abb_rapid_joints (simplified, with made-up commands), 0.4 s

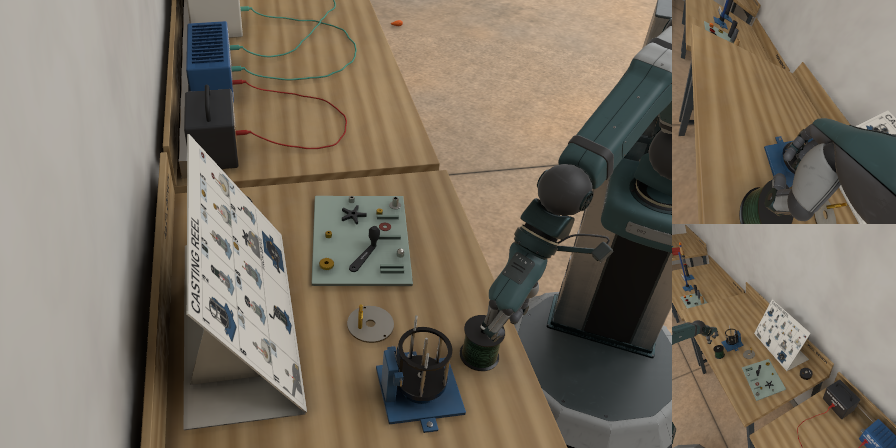R joints 23 22 94 27 0, 626 -226 112, 0 0 -100, 92 -39 0, 12, tips 17 28 106, 17 66 108, 6 43 74. Torso joints 476. Base. Camera 1394 -198 969, -69 -28 -66, -38 92 0
MoveAbsJ [23.2,21.8,93.9,27.3,-0.2], v10, fine, tool0;
g_MoveTo 12.2;
Set_thumb [17.0,27.7,106.5];
Set_index [17.3,66.4,107.5];
Set_middle [6.2,43.5,73.9];
Set_torso [475.5];
Set_base [0.0,0.0,0.0];

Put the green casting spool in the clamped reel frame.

MoveAbsJ [23.4,23.8,94.8,24.3,0.0], v60, fine, tool0;
g_MoveTo 12.0;
Set_thumb [17.0,27.5,106.6];
Set_index [16.9,66.3,107.5];
Set_middle [6.1,43.8,73.2];
Set_base [-0.3,0.0,0.0];
